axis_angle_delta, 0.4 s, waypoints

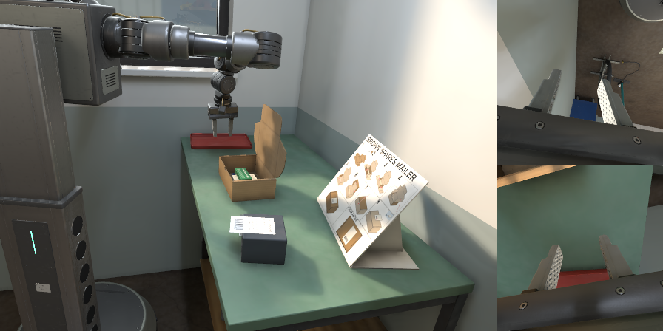R 322 -493 991, 15 -1 -99, -32 95 -5, 50. L 363 69 1123, 1 42 -91, -98 -16 -8, 50. Base. Camera -993 -642 1407, 92 3 -38, 5 -100 6

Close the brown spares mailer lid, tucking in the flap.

right position: -0.1 -0.1 -0.1; rotation: 0.73 -0.58 0.36 0.4
left position: 0.0 0.0 0.0; rotation: -0.21 -0.24 0.95 0.2
base: -0.5 0.0 -3.1
